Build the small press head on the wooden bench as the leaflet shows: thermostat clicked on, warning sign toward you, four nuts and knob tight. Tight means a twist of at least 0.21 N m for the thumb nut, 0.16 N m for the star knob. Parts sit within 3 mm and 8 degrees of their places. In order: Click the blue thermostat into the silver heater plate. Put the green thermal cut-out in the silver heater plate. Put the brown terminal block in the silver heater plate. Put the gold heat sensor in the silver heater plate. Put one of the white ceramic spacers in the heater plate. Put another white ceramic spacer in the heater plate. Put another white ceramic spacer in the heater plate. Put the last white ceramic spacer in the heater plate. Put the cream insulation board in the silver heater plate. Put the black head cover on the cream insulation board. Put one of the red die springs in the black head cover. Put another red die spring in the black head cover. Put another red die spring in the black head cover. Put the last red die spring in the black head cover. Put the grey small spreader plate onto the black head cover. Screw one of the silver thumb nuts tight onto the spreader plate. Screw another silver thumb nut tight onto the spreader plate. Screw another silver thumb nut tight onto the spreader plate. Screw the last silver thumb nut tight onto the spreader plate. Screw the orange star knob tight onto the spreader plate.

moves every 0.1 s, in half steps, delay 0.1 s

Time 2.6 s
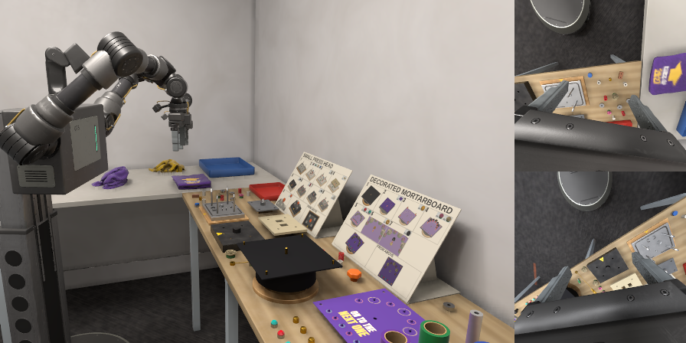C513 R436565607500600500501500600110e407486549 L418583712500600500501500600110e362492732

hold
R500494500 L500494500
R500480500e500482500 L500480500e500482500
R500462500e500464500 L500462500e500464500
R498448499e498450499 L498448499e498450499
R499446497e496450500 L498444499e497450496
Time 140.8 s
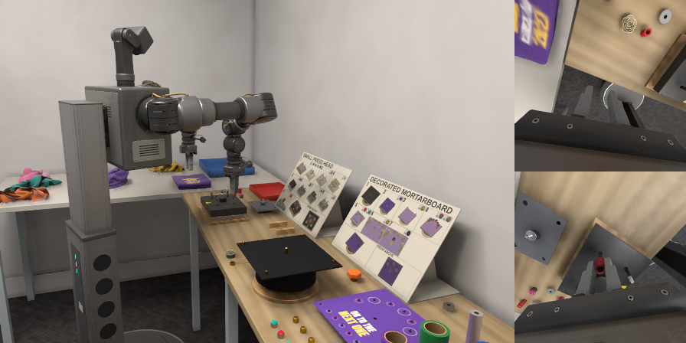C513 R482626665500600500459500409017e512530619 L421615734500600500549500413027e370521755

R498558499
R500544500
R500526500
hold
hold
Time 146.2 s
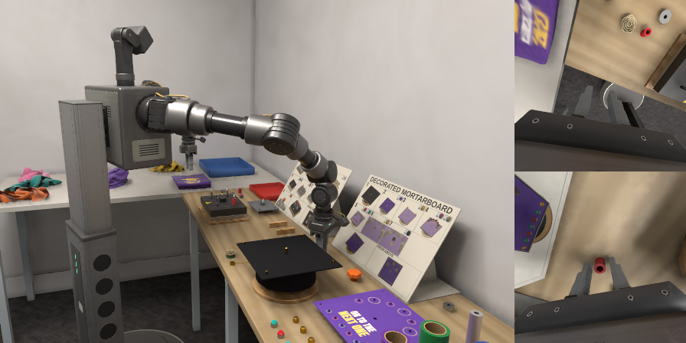C513 R565652569500600500448500414019e526542541 L421615734500600500549500413027e370520755

hold
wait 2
R496476505
R488450510500500500490
R473432524
R452432539
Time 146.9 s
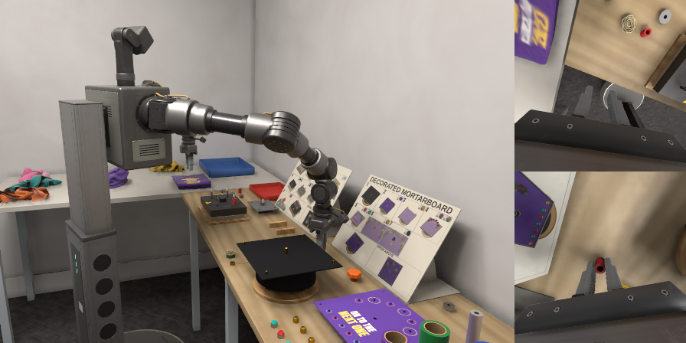C513 R564646571500600500448500414018e526538538 L421615734500600500549500413027e370520755

R432438558
R418448571e501468503
R404458582
R399462589
R393466592
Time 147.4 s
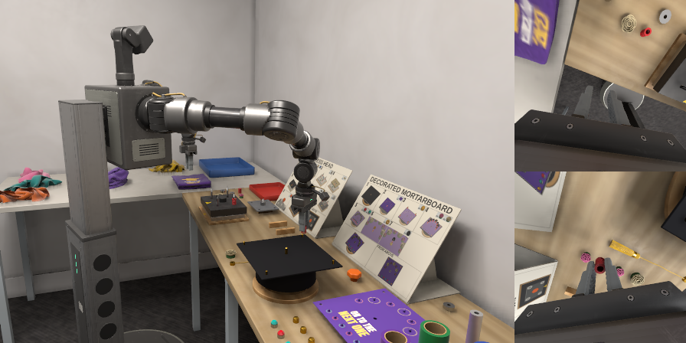C513 R545632587501600500448500414018e526531539 L421615734500600500549500413027e370520755

R393468592e514486562
R392472594e515486579
R392472594e513486593
R392474594e508488606
R390476593e503488617
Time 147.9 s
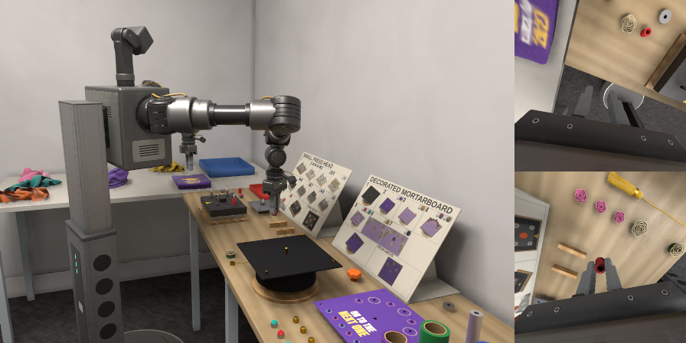C513 R519625610501600500448500414018e529528559 L421615734500600500549500413027e370521755

R391476596e496484627
R390478593e486486633
R392480594e473490638
R390482593e465492636
R390486593e449476642
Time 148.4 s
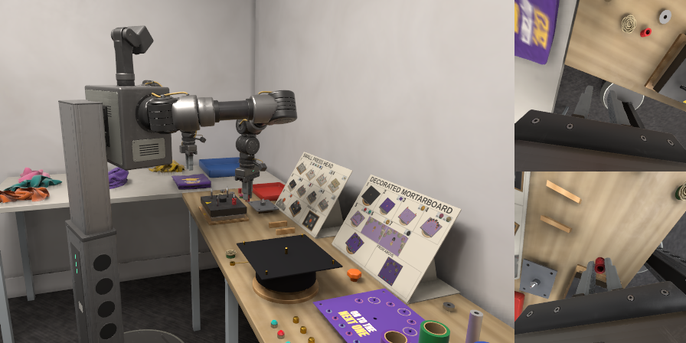C513 R493620633500600500448500414018e525525593 L421616734500600500549500413027e370521755

R392488594e436470640
R400496587e433484623
R413498573e437500598
R435502555e453506568
R455506538e466508548
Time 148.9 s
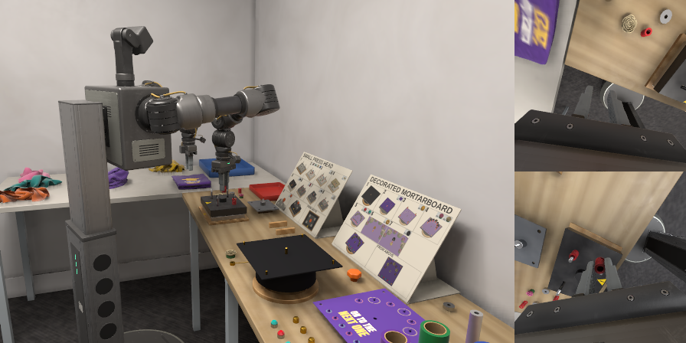C513 R468618654500600500448500414018e509522621 L420616734500600500549499413027e370520755

R477518520e481518526
R488528510e494522513
R496522503
hold
hold
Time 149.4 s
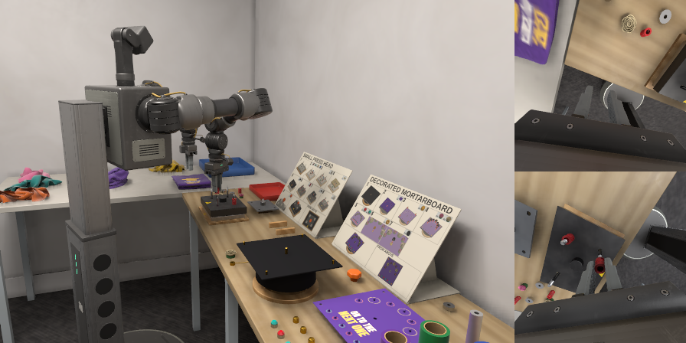C513 R464622658500600500448500414018e507526625 L421615734500600500549500413027e370520755

hold
hold
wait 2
R500500500
R500504500
R502508501
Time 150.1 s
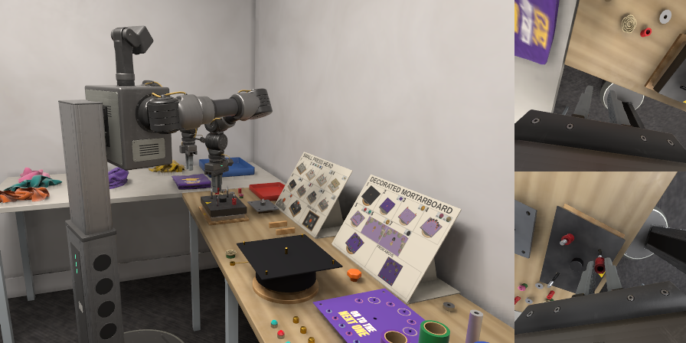C513 R464622658500600500448500414018e507526625 L421615734500600500549500413027e370520755

R500510500
R500512500
R500512500
R501510498
hold
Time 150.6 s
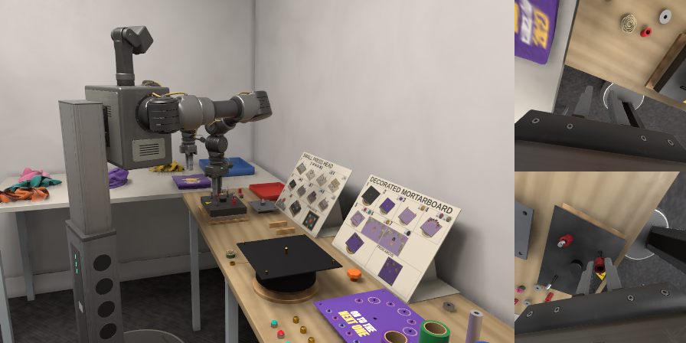C513 R464625658500600500448500414018e507528626 L421615734500600500549500413027e370520755

hold
R500500500
hold
R500504500
R500526500
R500548500
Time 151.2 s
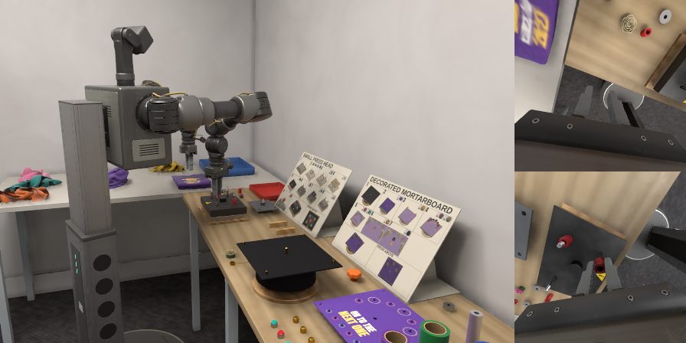C513 R464627658500600500448500414018e507530626 L421615734500600500549500413027e370520755

R500554500
R500544500
R500524500
R500510500
hold
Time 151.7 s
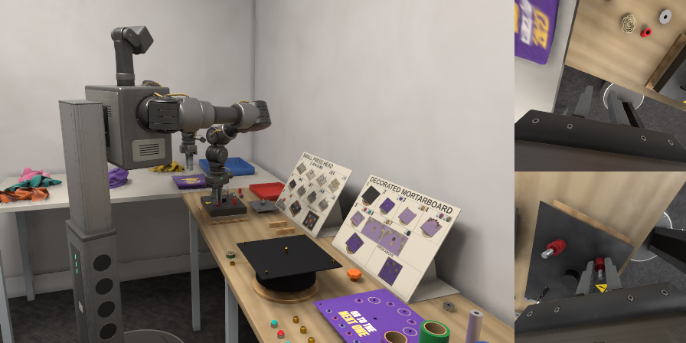C513 R464636658500600500448500414018e506537626 L421615734500600500549500413027e370520755

hold
hold
R498502499500500500515
R498502499500500500511
hold
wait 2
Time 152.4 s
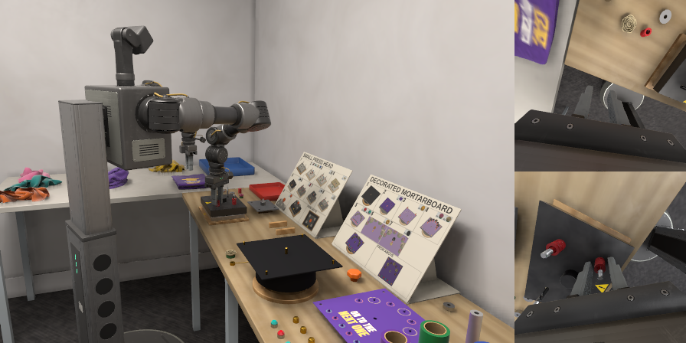C513 R464636658500600500448500414029e506537626 L421615734500600500549500413027e370520755

R501498498
hold
hold
R500500500
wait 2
R500478500 L478504518500514500505
R500452500 L457510537502526501500
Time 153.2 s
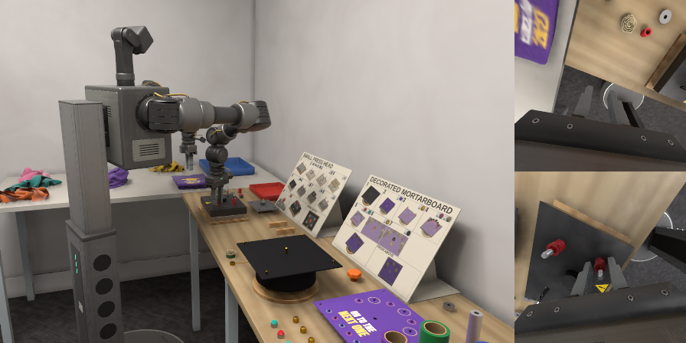C513 R464635658500600500448500414029e506536626 L420616735500600500546500411027e369520755

R499424502e507438495 L447512545502532501500
R497412501e506426492 L451512541500530500500
R500422500e504434491 L473506524500518500500
R501442498e504452491 L489502508500508500500
R501472498e499478497
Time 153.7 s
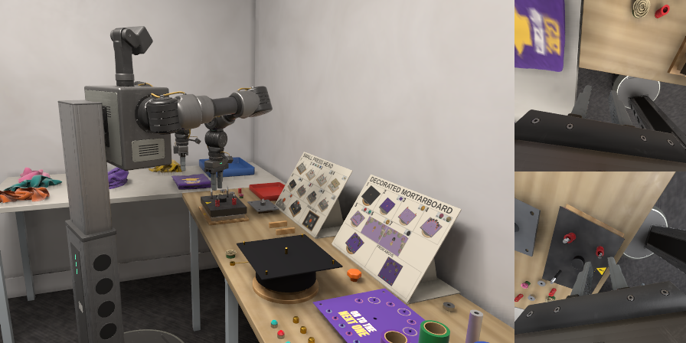C513 R464617658500600500448501414029e507522624 L410618743500600500528500404032e359522757

Re501490498 L503500499
R500500500
hold
hold
B500500496
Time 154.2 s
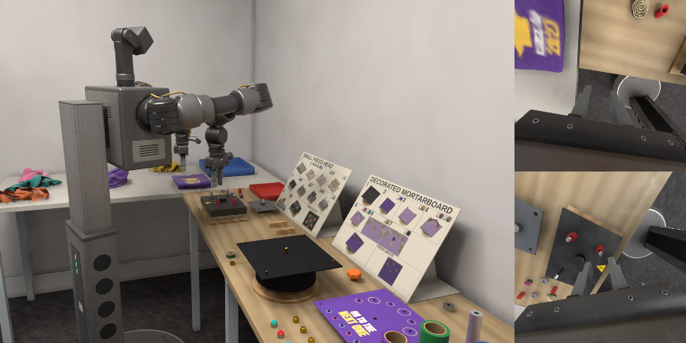C513 R464615658500600500448500414029e507520624 L411618743500600500528500404032e358522757

B500500485
B500500469
B500500453
R504500495 L505498498 B500500440
L506498496 B500500431
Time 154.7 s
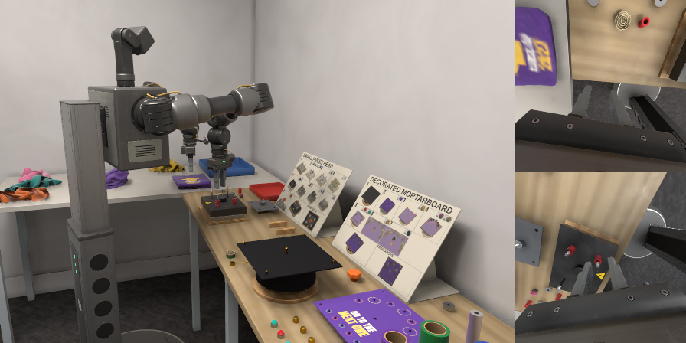C513 R470616648500600500438500421029e509521609 L427618738500600500516500401032e377522758

B500500426
B500500426
B500500430
B500500437
B500500451
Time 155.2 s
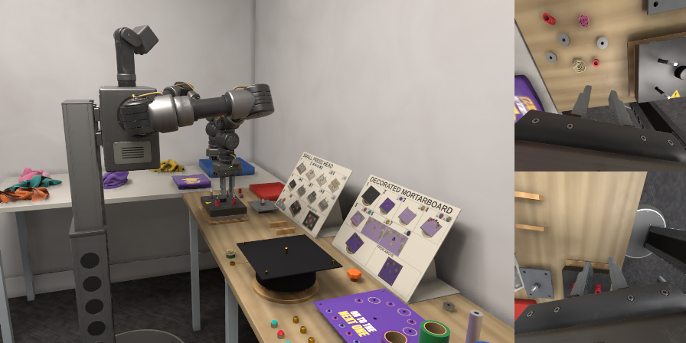C513 R479616623500600500421500439029e506520576 L460618721500600500491500400032e417522754

L497500501 B500500466
B500500482
R498500504500500500500 L496500505
R497500505 L496500505
hold
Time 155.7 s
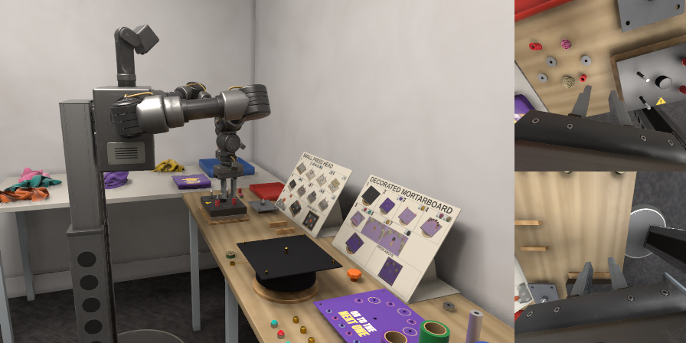C513 R480616617500600500417500444029e504521568 L467618716500600500485500401032e426522751

hold
hold
L494514513500508500500
L486534529500516500500
L477562547500524500500
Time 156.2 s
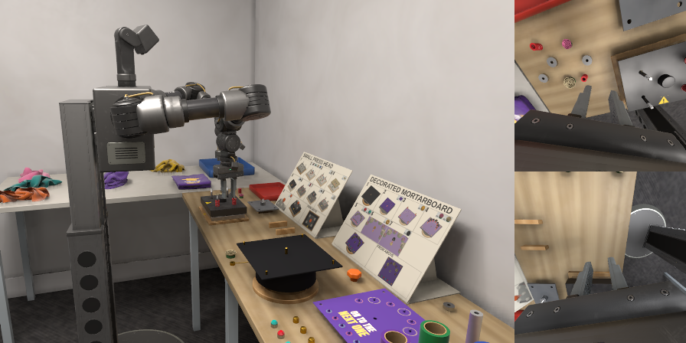C513 R480616617500600500417500444029e504521568 L466621718500600500480500402032e424524752

L477580551500526500500
L480594546500522500500
L487594531500518500500
L492578516
L497554505
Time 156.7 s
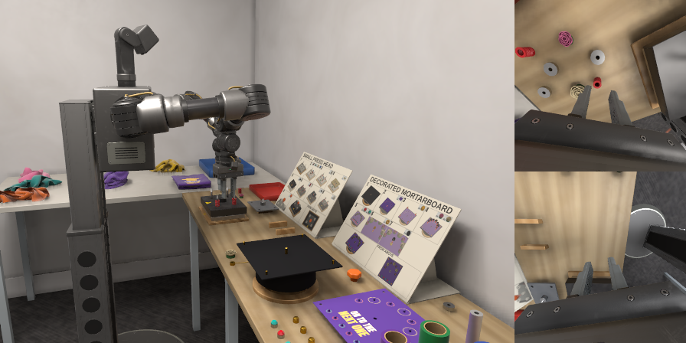C513 R480616617500600500417500444029e504521568 L462642728499600500464500407032e421536754

L499528502e506510496
hold
hold
L501498498
hold
hold
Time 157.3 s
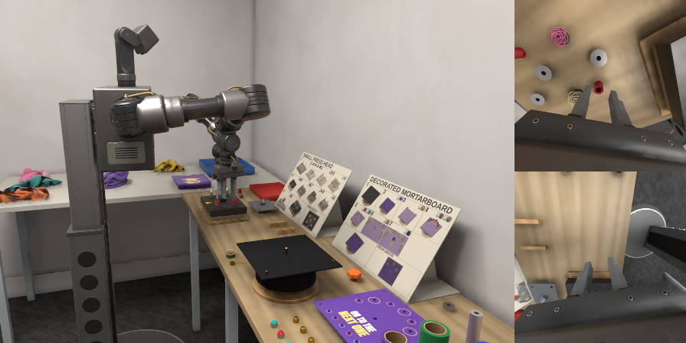C513 R480616617500600500417500444029e504521568 L462645728500600500464500407032e422537754

hold
hold
hold
L501498498
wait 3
L499514502
L500528504e498524499
L500534504e496536498
L499530502
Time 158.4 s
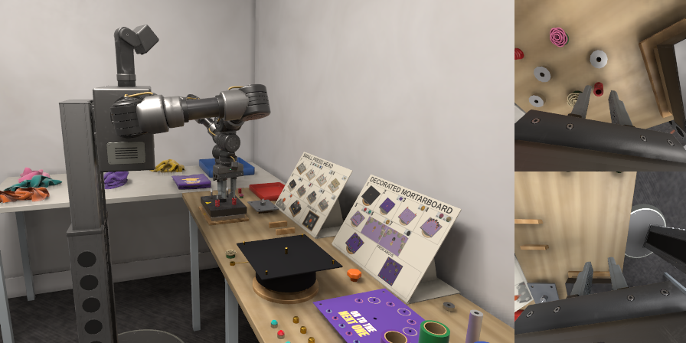C513 R480616617500600500417500444029e504521568 L462648728500600500464500407032e422541753

L499518502
hold
hold
L498500499500500500480
hold
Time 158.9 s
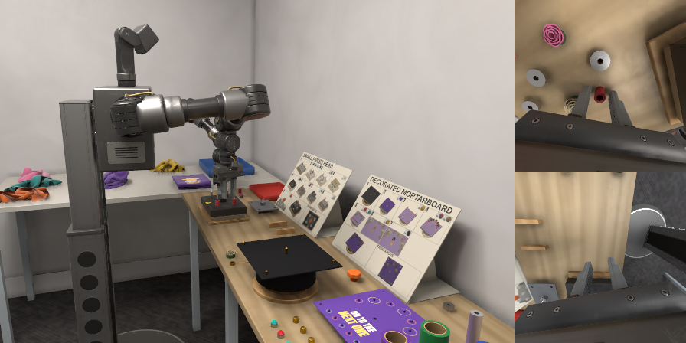C513 R480616617500600500417500444029e504521568 L462652729500600500464500407032e422543753

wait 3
L500500500500500500492
hold
hold
L502472496
L503442490
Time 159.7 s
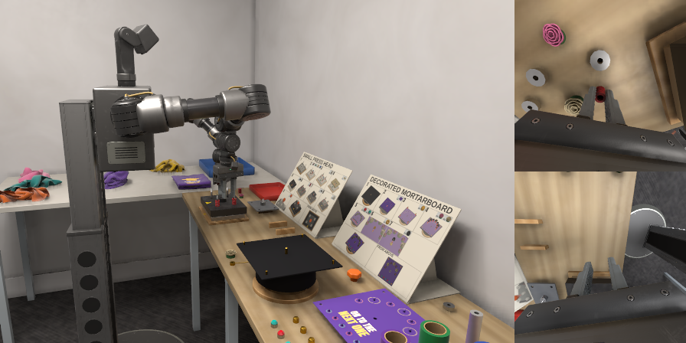C513 R480616617500600500417500444029e504521568 L462650729500600500464500407017e422542753

L510406471
L511390450500500500500
L520384432
L522392424
L519420434
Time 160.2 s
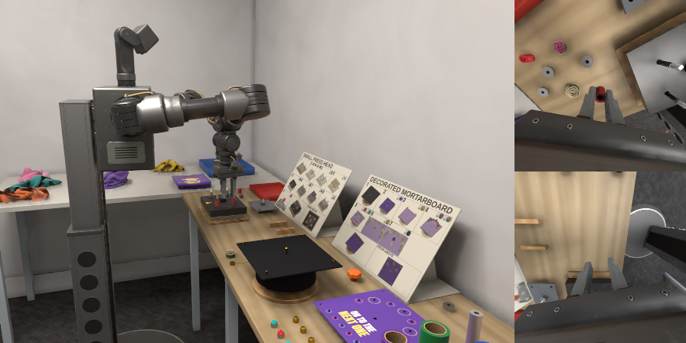C513 R480616617500600500417500444029e504521568 L465625716501600500464500407017e424529752

L513444451e533462478
L506472474
hold
hold
hold
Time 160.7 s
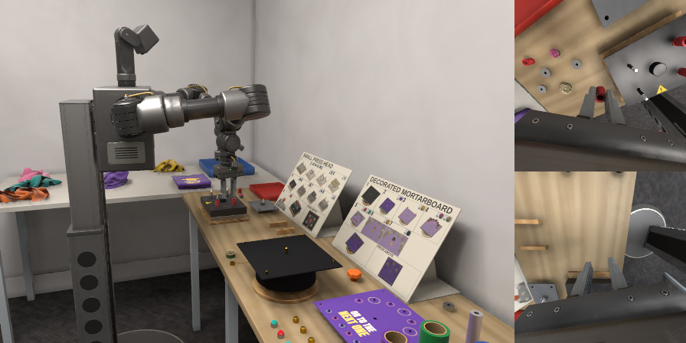C513 R480616617500600500417500444029e504521568 L467618710500600500464500407017e429524750

hold
hold
B500500501
hold
L500500500
hold
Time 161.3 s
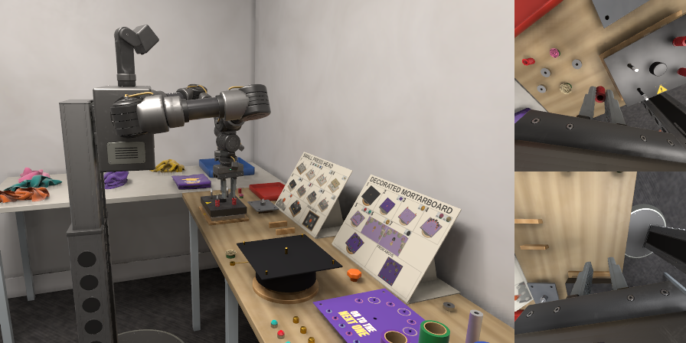C513 R480616617500600500417500444029e504521568 L467618710500600500464500407017e428524750

hold
L505498480
L510498461
L520498436
L523500426
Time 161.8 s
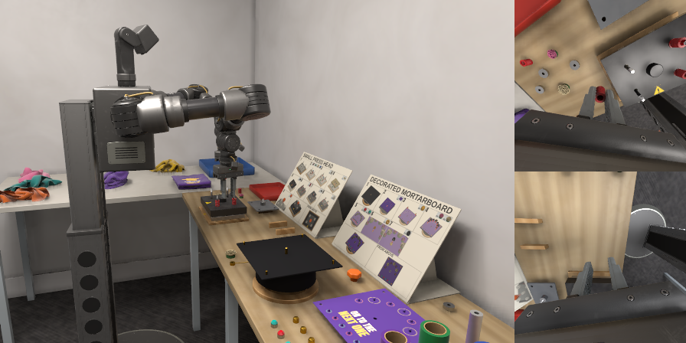C513 R480616617500600500417500444029e504521568 L468618705500600500464500407017e434524746

L520502432
L516506445
L510516465
L506526478
L503524490
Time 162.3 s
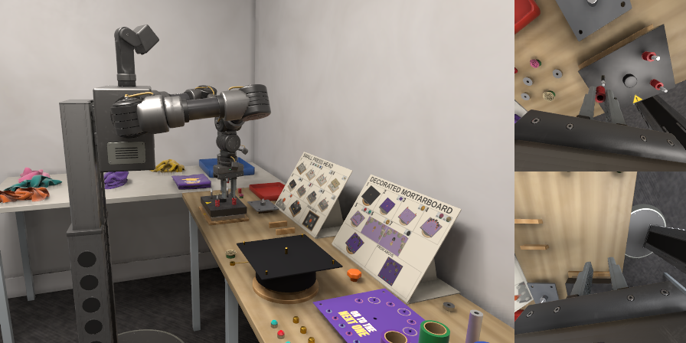C513 R480616617500600500417500444029e504521568 L472620692500600500464500407017e443527738

hold
L500500500
hold
hold
hold
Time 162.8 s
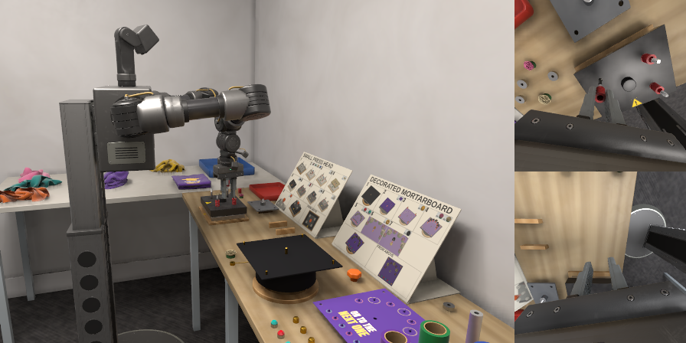C513 R480616617500600500417500444029e504521568 L472622691500600500464500407017e444528738

hold
L500502500
L500504500
L498508499
L498510499
L498512499
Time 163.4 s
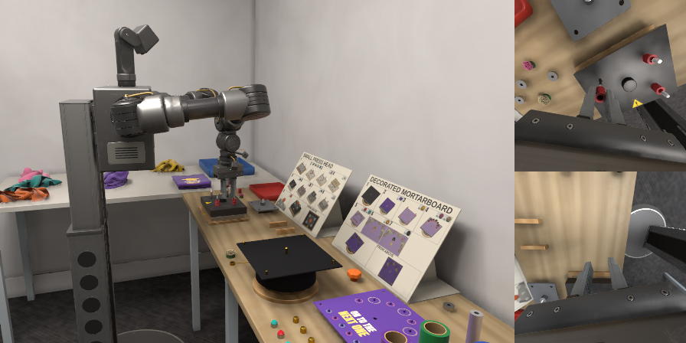C513 R480616617500600500417500444029e504521568 L472623691500600500464500407017e444529738

L500512500
L501510498
hold
hold
hold
L500524500e504510495
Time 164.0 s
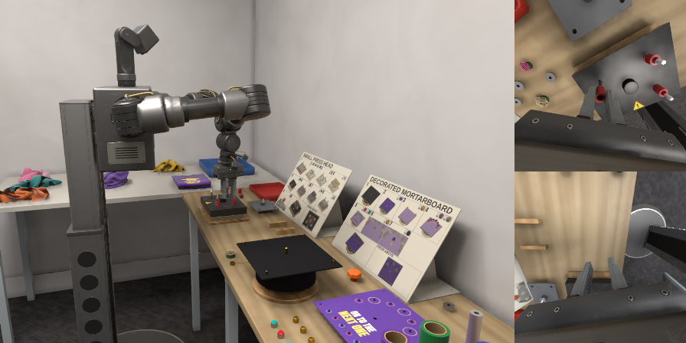C513 R480616617500600500417500444029e504521568 L472625691500600500464500407017e444530738

L500548500
L499558502
L500546500
L500526500
hold
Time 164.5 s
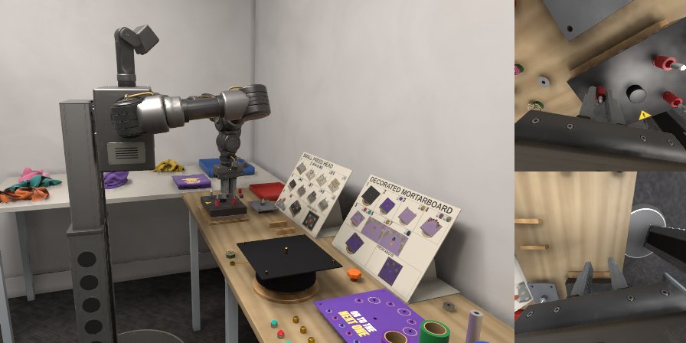C513 R480616617500600500417500444029e504521568 L473636691500600500464500407017e445537736

hold
hold
hold
L497502501500500500514
L497502501500500500511
hold
